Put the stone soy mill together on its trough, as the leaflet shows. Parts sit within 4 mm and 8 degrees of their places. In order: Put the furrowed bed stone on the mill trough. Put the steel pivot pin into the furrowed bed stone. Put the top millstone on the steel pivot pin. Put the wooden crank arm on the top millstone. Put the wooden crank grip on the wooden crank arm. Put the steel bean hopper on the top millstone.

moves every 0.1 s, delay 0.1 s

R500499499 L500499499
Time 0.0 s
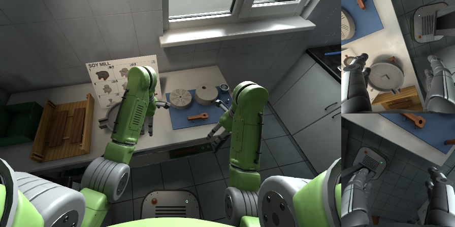C558 R559651323500600504579497561126t518426647i518574647m482574647r482426647e551619250 L478651339500600500481500402126t518574647i518426647m482426647r482574647e458611268

Rt500498499i500503499m500503499r500497499
Rt500490495i500510495m500510495r500490495
Rt500481488i500520489m500520489r500480489
Rt500477483i500524484m500524484r500476484
Rt500482485i500520486m500520486r500480486
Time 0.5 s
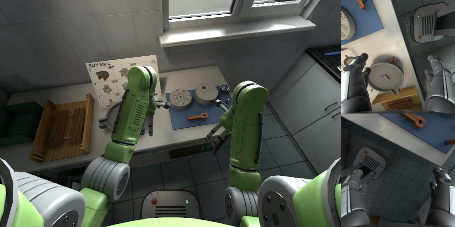C558 R559651323500600504579497561126t518412639i518587640m482587640r482413640e551619250 L478651339500600500481500402126t518574647i518426647m482426647r482574647e458611268

hold
hold
hold
hold
B500499504
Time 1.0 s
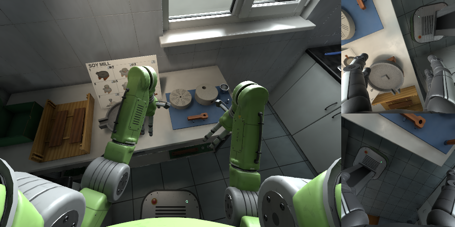C558 R559651323500600504579497561126t518399627i518602629m482602629r482398629e551619251 L478651339500600500481500402126t518574647i518426647m482426647r482574647e458611268

B499497514
B497494529
B496491543
B495489556
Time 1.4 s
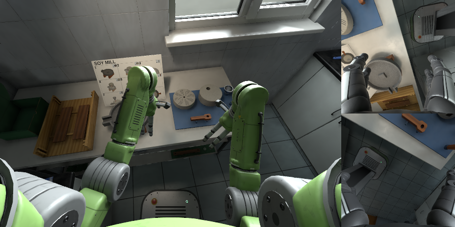C558 R559651323500600504579497561126t518399627i518602629m482602629r482398629e551619249 L479651338500600500481500402126t518574647i518426647m482426647r482574647e458611268

B495487565
R500500499 L500500499 B494485572
B494484576
B494484578
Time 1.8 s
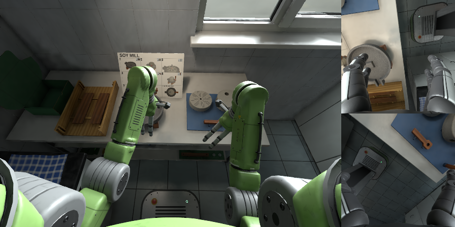C558 R559651323501600504579497561126t518399627i518602629m482602629r482398629e551619250 L478651339500600500481500402126t518574647i518426647m482426647r482574647e458611269

B494485576
B494486570
B495487562
B496489551
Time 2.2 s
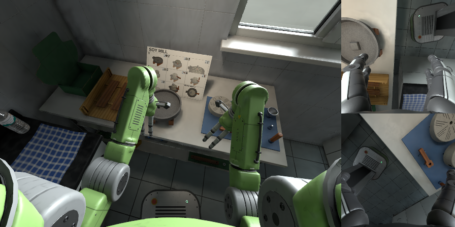C558 R559651323500600504579497561126t518399627i518602629m482602629r482398629e550619250 L478651339500600500481500402126t518574647i518426647m482426647r482574647e458611269

B497492539
B498496524
hold
hold
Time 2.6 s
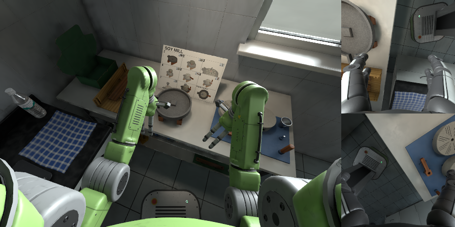C558 R559651324500600504579497561126t518399627i518602629m482602629r482398629e550619251 L478651339500600500481500402126t518574647i518426647m482426647r482574647e457611268

hold
hold
hold
hold
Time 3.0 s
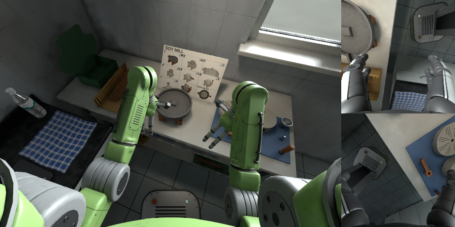C558 R559651323501600504579497561126t518399627i518602629m482602629r482398629e551619250 L478651339500600500481500402126t518574647i518426647m482426647r482574647e458611268

R500502499 L500502499
R500508499e500508501 L500508499e500508500
R499516499e500516500 L499516499e500516500
R499523499e500523500 L499523499e500523500
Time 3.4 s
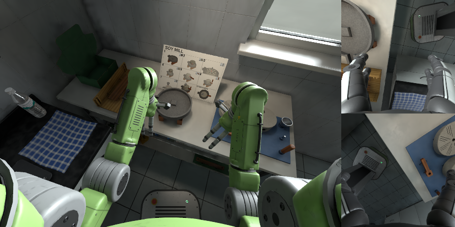C558 R559652323500600504579497561126t518399627i518602629m482602629r482398629e551619251 L478652339500600500481500402126t518574647i518426647m482426647r482574647e458611268

R499526499e500526500 L499526499e500526500
R500525499e500526501 L500525499e500525500
R500523499e500524501 L500523499e500523501
R500521499e500522501 L500521499e500522501
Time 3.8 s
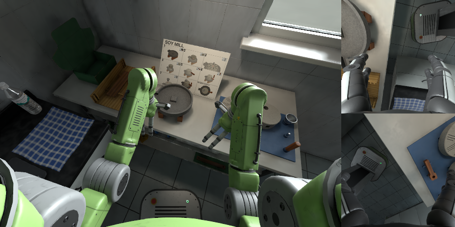C558 R559653323501600504579497561126t518399627i518602629m482602629r482398629e551619250 L478652339500600500481500402126t518574647i518426647m482426647r482574647e458611267

R500521499e500522500 L500521499e500522501
R500522499e500522500 L500522499e500522501
R500520499e500520500 L499520499e500521501
R500514499e501516501 L499514499e501517502
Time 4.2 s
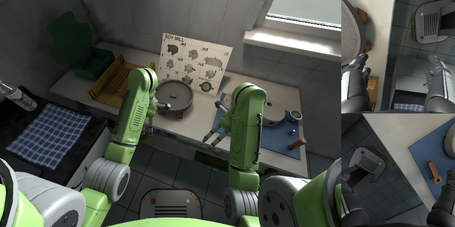C558 R559653323500600504579497561126t518399627i518602629m482602629r482398629e551619250 L478653339500600500481500402126t518574647i518426647m482426647r482574647e458611268

R500506499e501509501 Le501509502
Re500502500
Re500500500 Le501500501
hold
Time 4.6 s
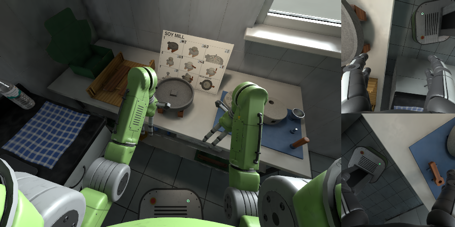C558 R559652323500600504579497561126t518399627i518602629m482602629r482398629e551620251 L478651339500600500481500402126t518574647i518426647m482426647r482574647e458612268

hold
L491500502500497500500
L481499505500494500500
L471498506500491500500
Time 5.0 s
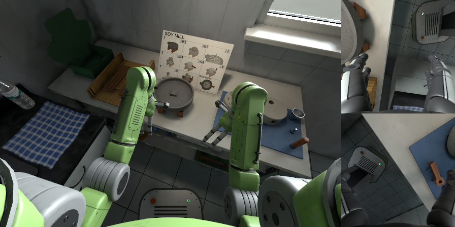C558 R559652323500600504579497561126t518399627i518602629m482602629r482398629e551620251 L476652339500600500484500401126t518574647i518426647m482426647r482574647e457612268

L466498506500490500500
L467498504500490500500
L472498503500492500500
L480499502500494501500
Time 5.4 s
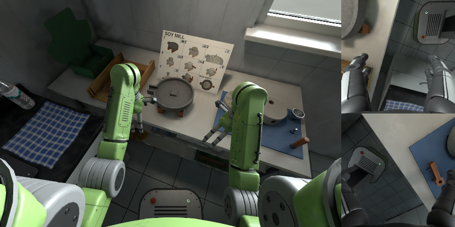C558 R559652323500600504579497561126t518399627i518602629m482602629r482398629e551620251 L465651342501600500496500400126t518574647i518426647m482426647r482574647e455612269

L488499501501496501500
L495499500
L498499499
hold
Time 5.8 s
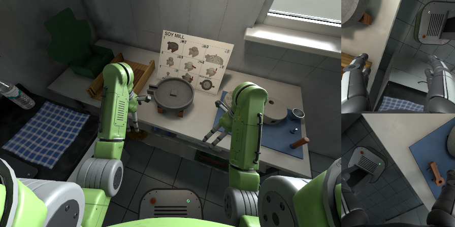C558 R559652323500600504579497561126t518399627i518602629m482602629r482398629e551620251 L459651342500600501502501400126t518574647i518426647m482426647r482574647e453612269

hold
hold
hold
hold
L500499498
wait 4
R502501499500499499500
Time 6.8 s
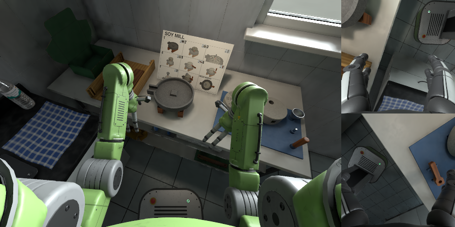C558 R559652323500600504579497561126t518399627i518602629m482602629r482398629e551620251 L459650342500600501502501400126t518574647i518426647m482426647r482574647e453612269

R507502500500499496500
R513503501499498493500
R518504502498497491500
R523504503498495488500
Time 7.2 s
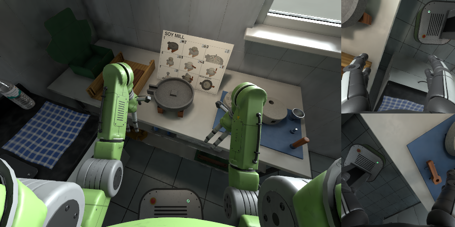C558 R562653324505600504578494563126t518399627i518602629m482602629r482398629e551621251 L459650342500600501502501400126t518574647i518426647m482426647r482574647e453612269

R528505504498494485500
R532504505497493482500
R537501506496491479500
R540498508495490477500
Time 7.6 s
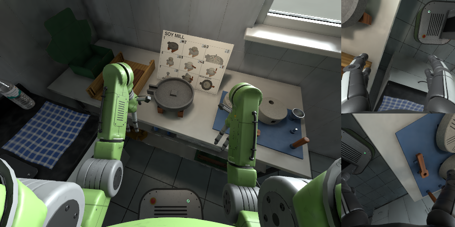C558 R574655326525597501570481569126t518399627i518602629m482602629r482398629e551622254 L459650342500600501502501400126t518574647i518426647m482426647r482574647e453612269

R542493511494488475500
R543488514492486472500
R543483518491485470500
R541477523490483468500
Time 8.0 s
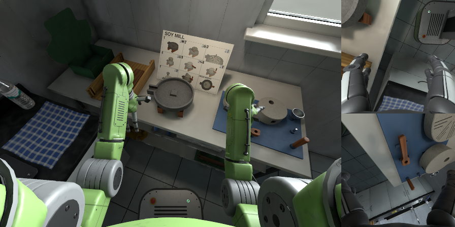C558 R592652330556583499548468582126t518399627i518602629m482602629r482398629e551625258 L459650342500600501502501400126t518574647i518426647m482426647r482574647e453612269

R537471529488481466500
R530466535486479465500
R521461541485477464500
R511458548483475463500
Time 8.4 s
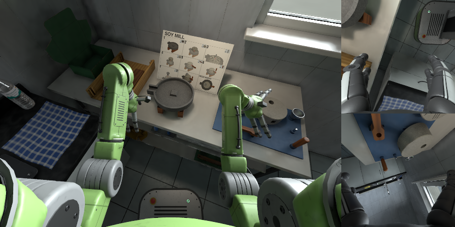C558 R609640342587550506510470595126t518399627i518602629m482602629r482398629e551627263 L459650342500600501502501400126t518574647i518426647m482426647r482574647e453612269

R500458555482474462500
R490461560480473462500
R480466562480473463500
R473472561480473464500
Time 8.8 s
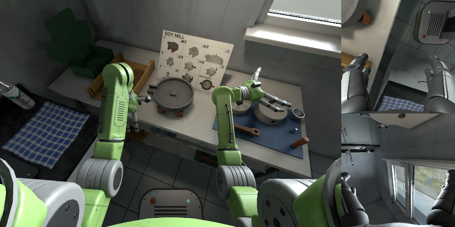C558 R611622365595506532468502595126t518399627i518602629m482602629r482398629e550629269 L459650342500600501502501400126t518574647i518426647m482426647r482574647e453612269

R470478557480473467500
R471485551480474469500
R475491543481475472500
R479496535482476475500
